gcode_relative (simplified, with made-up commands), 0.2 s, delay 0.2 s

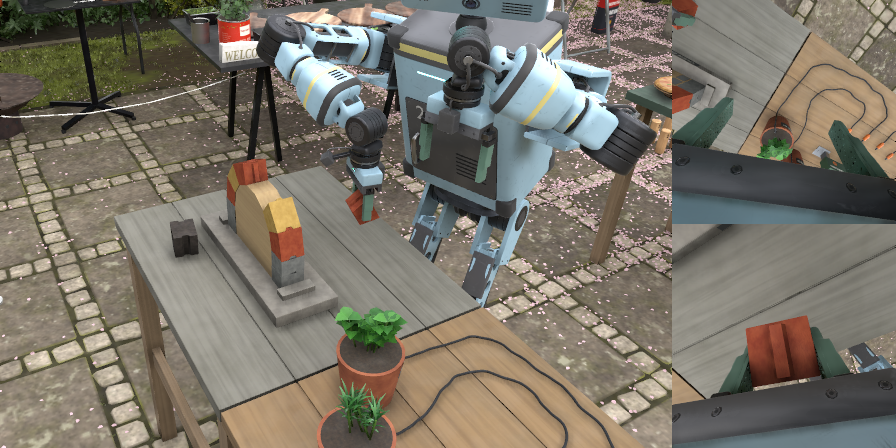R 376 -42 970, -1 0 -100, -51 -86 1, 55. L 459 224 1219, 0 0 -100, 0 100 0, 110. Base. Camera 1400 750 1771, -64 -54 -55, -66 75 3

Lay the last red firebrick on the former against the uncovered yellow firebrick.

T1 G91 G1 X15.8 Y-9.4 Z12.2 A2.3 B2.7 C-7.5 S44.8
